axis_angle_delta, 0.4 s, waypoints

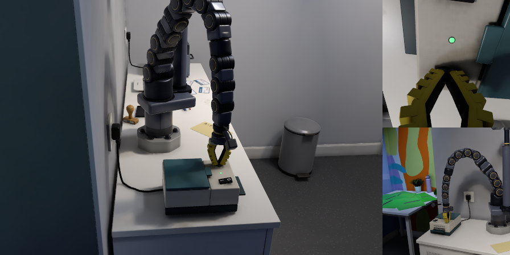R 340 41 101, 0 0 -100, -36 -93 0, 0. Camera 1116 -487 661, -78 44 -44, 47 88 3

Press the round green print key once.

position: 0.0 -0.1 3.0; gripper: 0.0
